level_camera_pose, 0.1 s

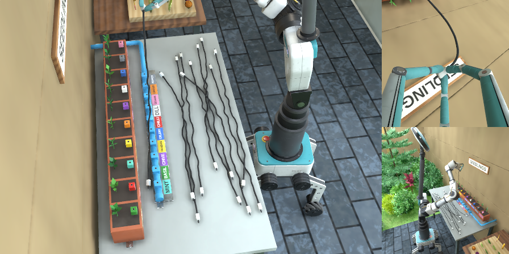R -144 864 1177, -64 43 -63, -4 -85 -53, 9, tips 0 -11 197, 6 5 198, -13 5 198. Base. Camera 2294, 0 78 62, 100 0 0
R464716544436543437496415447009t500500500i500500500m500500500 B500500500

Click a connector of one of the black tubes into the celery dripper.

R466708533434536434503414449013t498519494i486492493m528477483
